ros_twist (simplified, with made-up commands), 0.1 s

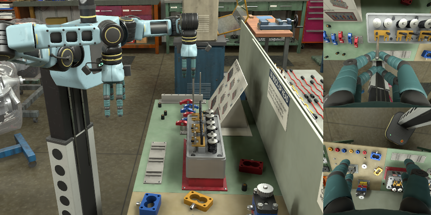R 331 -290 398, 0 0 -100, -44 90 0, 112, tips 19 -66 131, 19 66 131, -19 66 131, -19 -66 131. L 388 203 350, -1 0 -100, 34 -94 0, 3, tips 19 10 131, 19 -9 131, -19 -6 130, -19 6 130. Base. Camera 896 -1171 831, -39 83 -40, 91 41 -2

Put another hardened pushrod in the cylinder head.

right_twist: {linear: {x: 0.000, y: -0.005, z: -0.001}, angular: {x: 0.00, y: 0.00, z: 0.00}}
right_gripper: {position: 0.112}
right_thumb: {thumb_x: 0.000, thumb_y: 0.000, thumb_z: 0.000}
right_index: {index_x: 0.000, index_y: 0.000, index_z: 0.000}
right_middle: {middle_x: 0.000, middle_y: 0.000, middle_z: 0.000}
right_ring: {ring_x: 0.000, ring_y: 0.000, ring_z: 0.000}
left_twist: {linear: {x: 0.080, y: -0.189, z: -0.002}, angular: {x: 0.00, y: 0.00, z: 0.00}}
left_gripper: {position: 0.000}
left_thumb: {thumb_x: 0.000, thumb_y: 0.000, thumb_z: 0.000}
left_index: {index_x: 0.000, index_y: 0.000, index_z: 0.000}
left_middle: {middle_x: 0.000, middle_y: 0.000, middle_z: 0.000}
left_ring: {ring_x: 0.000, ring_y: 0.000, ring_z: 0.000}
cmd_vel: {linear: {x: 0.000, y: 0.000}, angular: {z: 0.00}}
